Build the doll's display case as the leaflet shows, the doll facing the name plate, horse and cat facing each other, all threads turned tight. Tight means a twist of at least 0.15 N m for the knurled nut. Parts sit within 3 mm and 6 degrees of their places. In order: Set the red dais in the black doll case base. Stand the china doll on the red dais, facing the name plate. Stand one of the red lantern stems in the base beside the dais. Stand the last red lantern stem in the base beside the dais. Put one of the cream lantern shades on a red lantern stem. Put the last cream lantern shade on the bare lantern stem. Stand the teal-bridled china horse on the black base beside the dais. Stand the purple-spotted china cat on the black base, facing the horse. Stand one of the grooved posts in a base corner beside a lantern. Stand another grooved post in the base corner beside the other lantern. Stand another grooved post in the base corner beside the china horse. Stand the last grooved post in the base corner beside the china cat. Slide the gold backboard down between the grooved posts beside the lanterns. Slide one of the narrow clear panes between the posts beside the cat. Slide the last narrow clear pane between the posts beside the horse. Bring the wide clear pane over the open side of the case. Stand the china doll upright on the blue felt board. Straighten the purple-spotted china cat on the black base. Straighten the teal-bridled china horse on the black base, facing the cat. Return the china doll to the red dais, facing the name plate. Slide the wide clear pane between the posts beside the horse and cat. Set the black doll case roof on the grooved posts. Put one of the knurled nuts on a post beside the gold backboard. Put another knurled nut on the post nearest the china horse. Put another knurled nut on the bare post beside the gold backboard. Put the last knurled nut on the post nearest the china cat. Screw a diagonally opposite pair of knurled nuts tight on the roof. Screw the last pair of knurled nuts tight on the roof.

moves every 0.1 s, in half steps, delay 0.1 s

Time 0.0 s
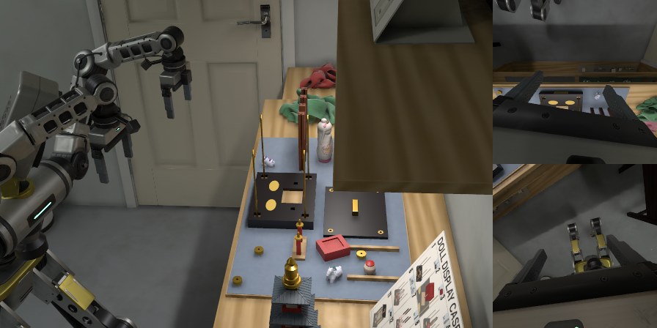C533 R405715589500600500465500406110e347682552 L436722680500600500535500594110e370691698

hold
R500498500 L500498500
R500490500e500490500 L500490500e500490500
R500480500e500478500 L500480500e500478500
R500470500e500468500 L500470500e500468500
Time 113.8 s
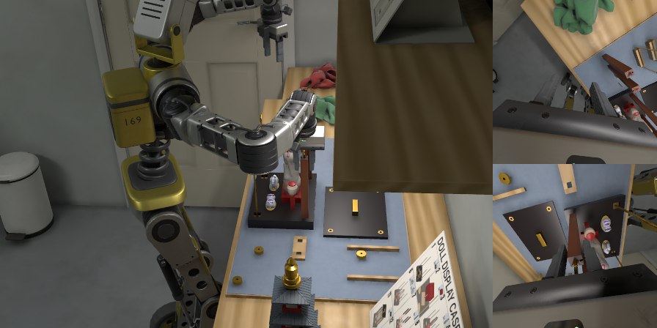C533 R524744624502599514401500513030e494684550 L509723765500600500556500417057e442684785

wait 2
R500466500 L486500520500494500500
R500432502 L473500542500486500500
R501414504 L459500560500480500500
R501414510 L452500567500480500500
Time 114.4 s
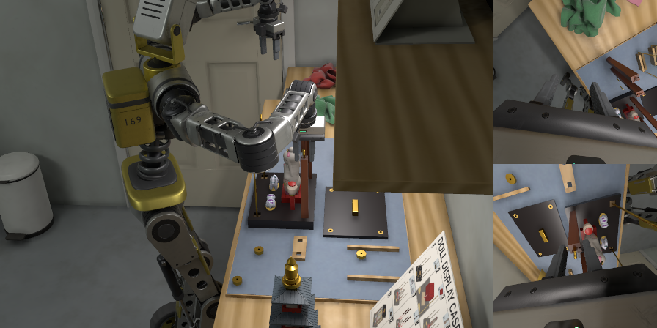C533 R524735624502599514401500513030e494682550 L505723771500600500562500422057e438684786

R502422530 L457500560500482500500
R503432554500500500504 L468500546500484500500
R506448576e546448563 L483500526
R508464592
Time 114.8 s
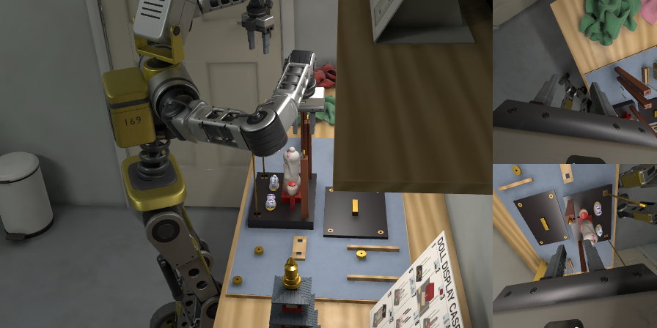C533 R525717635502599514401500513034e501672560 L497723783500600500572500430057e427686789

R507480602
R505492604500500500503
R505502604
R505508604e532478595 L500500500500498500500
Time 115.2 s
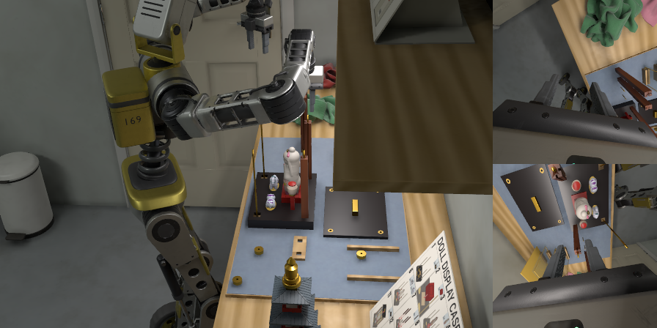C533 R526714655502599514401500513037e509666574 L497723783500600500572500430057e427686789

R507516604502498500500
R507520604
R507526602
R509530600502500500503
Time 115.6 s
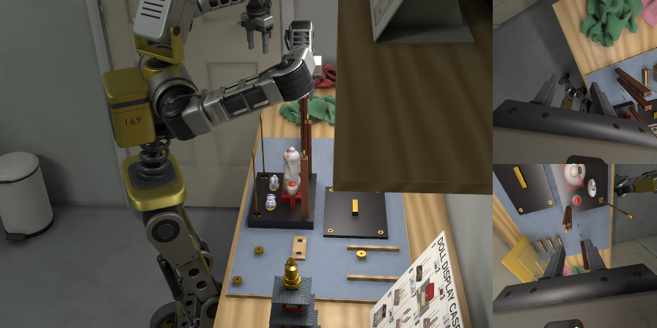C533 R527718678501599514401500512037e516664596 L497723783500600500572500431057e427686789

R509534600
R510536597
R510540595500500498500
R510542595
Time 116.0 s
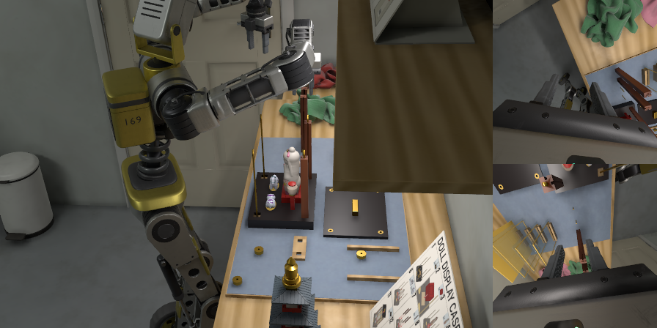C533 R529725700501599514401499512040e518668619 L497723783500600500572500431057e427686789

R510542594
R511542587
R509540571
R508532551
